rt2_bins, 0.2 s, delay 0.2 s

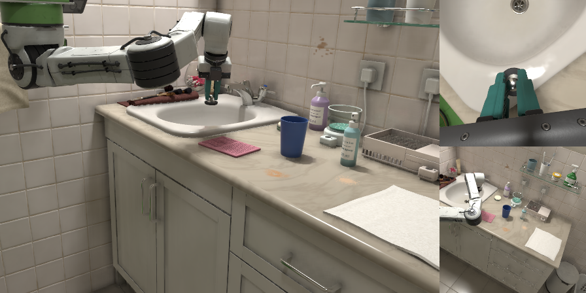R 811 -99 949, 18 34 -92, 87 -48 -1, 16. Camera 41 -1123 1204, 59 74 -31, 79 -61 4

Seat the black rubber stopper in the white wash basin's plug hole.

0 145 156 108 128 129 129 255
